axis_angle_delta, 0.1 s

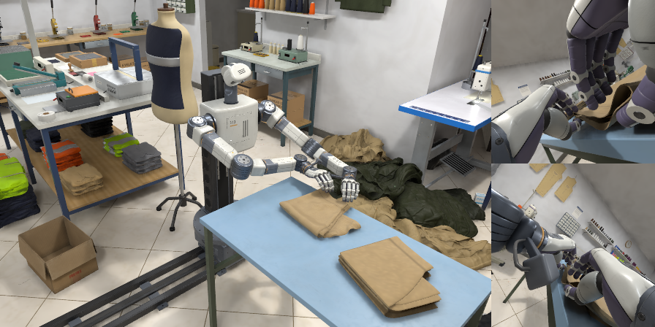R 670 140 753, 73 -6 -68, 68 -6 73, 20, tips 15 29 124, 21 64 125, 4 65 125, -13 65 122, -27 67 109. L 776 135 753, 56 -63 -54, -36 41 -84, 13, tips 16 -34 123, 21 -63 124, 4 -63 125, -13 -61 122, -27 -62 109. Base. Camera 1748 -1102 1725, -73 51 -46, 58 82 0

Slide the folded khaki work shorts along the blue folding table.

right position: -0.7 1.6 0.1; rotation: 0.02 0.10 0.99 0.3; gripper: 2.0; thumb: 0.0 0.0 0.0; index: 0.0 0.0 0.0; middle: 0.0 0.0 0.0; ring: 0.0 0.0 0.0; little: 0.0 0.0 0.0
left position: -0.4 1.8 0.1; rotation: 0.98 0.14 -0.15 0.3; gripper: 0.8; thumb: -0.1 0.0 0.0; index: 0.0 0.0 0.0; middle: 0.0 0.0 0.0; ring: 0.0 -0.1 0.0; little: 0.0 -0.2 0.0
base: 0.0 0.0 0.0
